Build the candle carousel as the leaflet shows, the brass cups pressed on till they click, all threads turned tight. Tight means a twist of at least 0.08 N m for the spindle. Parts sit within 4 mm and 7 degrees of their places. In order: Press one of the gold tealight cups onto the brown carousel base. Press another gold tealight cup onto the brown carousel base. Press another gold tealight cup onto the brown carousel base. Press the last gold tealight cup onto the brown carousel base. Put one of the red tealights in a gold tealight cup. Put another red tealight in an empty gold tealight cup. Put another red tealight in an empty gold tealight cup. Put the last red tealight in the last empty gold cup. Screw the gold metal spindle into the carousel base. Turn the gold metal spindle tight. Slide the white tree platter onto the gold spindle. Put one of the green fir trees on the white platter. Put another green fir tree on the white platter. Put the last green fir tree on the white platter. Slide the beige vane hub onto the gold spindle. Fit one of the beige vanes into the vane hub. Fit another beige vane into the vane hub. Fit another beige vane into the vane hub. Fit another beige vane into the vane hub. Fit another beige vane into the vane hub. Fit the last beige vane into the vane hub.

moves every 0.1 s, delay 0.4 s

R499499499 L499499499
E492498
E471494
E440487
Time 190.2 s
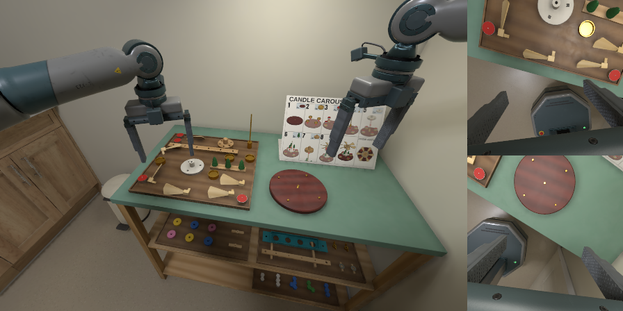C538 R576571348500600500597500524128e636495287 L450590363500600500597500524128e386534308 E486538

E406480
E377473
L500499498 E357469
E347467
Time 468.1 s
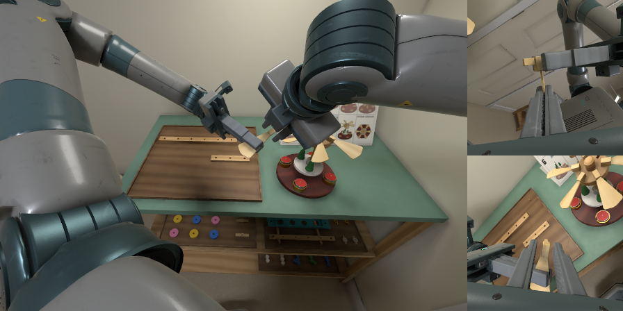C543 R522566342495577563559554440026e607524279 L515570331566506425477407472002e407514357 E540543

hold
L500499498
hold
R501499497 L498499500
R506500491 L493498506
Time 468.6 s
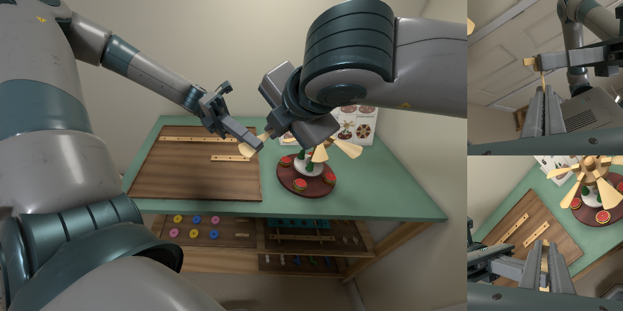C543 R523566342495577564559554440011e608524279 L515570331566506425477407472003e407514357 E540543

R513500486499502501500 L486498515
R520500489497509507500 L481497525501498501500
R525500498494518514500 L481496531503495504540
R529501511492526520500 L491494535508487511540e493469479
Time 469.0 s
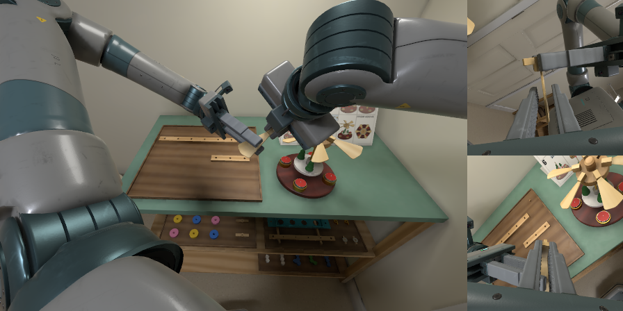C543 R522566342495577564559554440011e608524279 L515570331566506425477407472024e407514357 E540543

R531501519491531522500 L503493537514480517540e498447467
R533501523491530521500 L511492537518473522540e504432457
R532500522492529519500 L513492536519470523540e508429451
R528500519492530519500 L511492535518470521524e513435452
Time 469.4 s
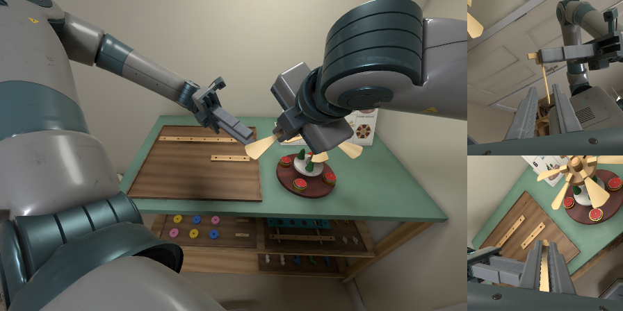C543 R528566339495578562550556434011e612526276 L509569339567508426479407471041e404514355 E540543

R522500516492533519500 L509492533516473518500e513448458
R519500514491535520500 L506493528512479514500e508467469
R519500514491536519500 L504494520509484510500e502482480
R520501514491537519500 L503496512e500493490
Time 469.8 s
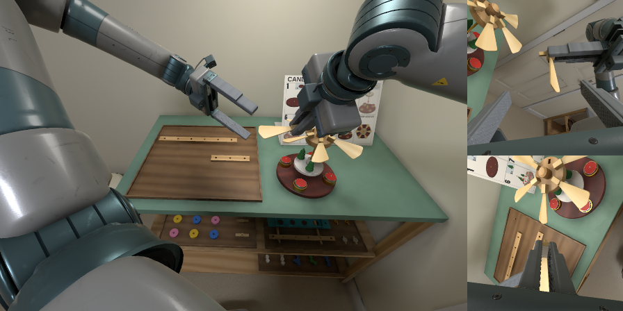C543 R539567347495584555510555417011e616532275 L511567351579535450509412454121e403494342 E540543

R522500515491538518500 Le500498497
R523500515491538517500
R524499516491538516500
R525500517491539515500
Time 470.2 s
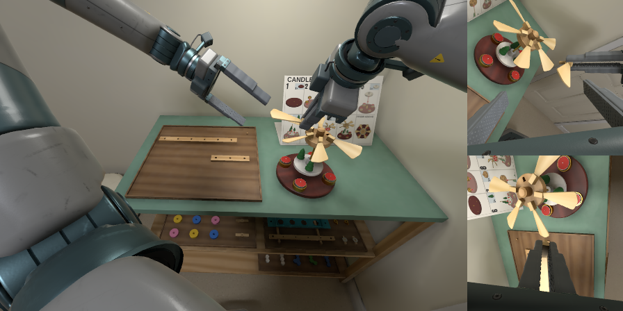C543 R546567353496588547465543417011e616535276 L514565362580555479538424447128e406480330 E540543

R524500517491539514500
R524501516491540512500
R523501515492540511500
R521502514492540511500
